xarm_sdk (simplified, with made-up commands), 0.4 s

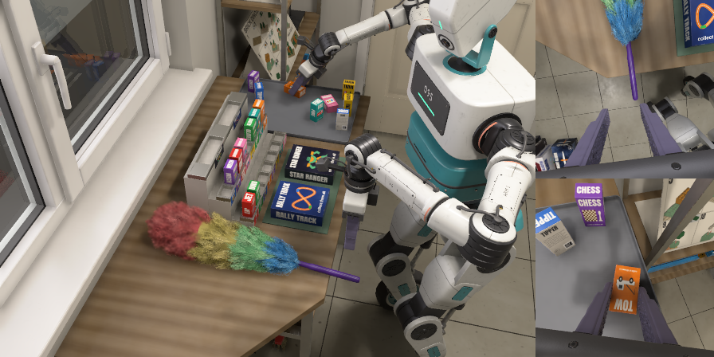R 308 -649 25, 31 -37 -88, -77 -64 0, 40. L 397 222 197, 0 0 -100, -45 -89 0, 50. Base. Camera 784 1121 1255, -15 -72 -67, -98 21 -1
right.set_servo_cartesian([307.6, -648.8, 25.1, 179.9, -28.9, -50.2])
right.set_gripper_position(263)
left.set_servo_cartesian([396.8, 222.5, 197.4, 179.9, -0.2, -26.7])
left.set_gripper_position(335)
base.move(0.0, 0.0, 0.0)

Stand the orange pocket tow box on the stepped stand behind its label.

right.set_servo_cartesian([307.7, -648.7, 43.6, 179.9, -28.9, -50.1])
right.set_gripper_position(252)
left.set_servo_cartesian([396.9, 222.4, 197.4, 179.9, -0.2, -26.7])
base.move(-0.1, 0.0, 0.0)
